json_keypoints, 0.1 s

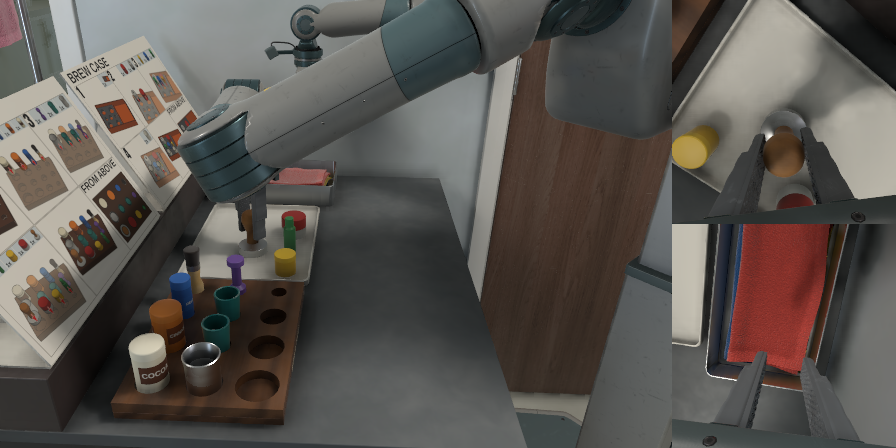R 733 103 143, 0 0 -100, 75 -66 0, 39. L 536 393 55, 0 0 -100, 100 7 0, 38. Base. Camera -319 894 571, 68 -57 -46, -64 -77 1
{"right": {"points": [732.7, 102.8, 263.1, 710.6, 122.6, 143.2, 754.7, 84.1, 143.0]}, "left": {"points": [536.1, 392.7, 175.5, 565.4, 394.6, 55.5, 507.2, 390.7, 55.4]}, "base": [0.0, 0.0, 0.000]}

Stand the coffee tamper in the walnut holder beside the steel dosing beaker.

{"right": {"points": [732.8, 102.7, 263.0, 710.6, 122.5, 143.1, 754.7, 84.0, 142.9]}, "left": {"points": [536.4, 392.2, 179.2, 546.9, 392.8, 59.2, 526.5, 391.4, 59.1]}, "base": [0.2, 0.0, 0.000]}
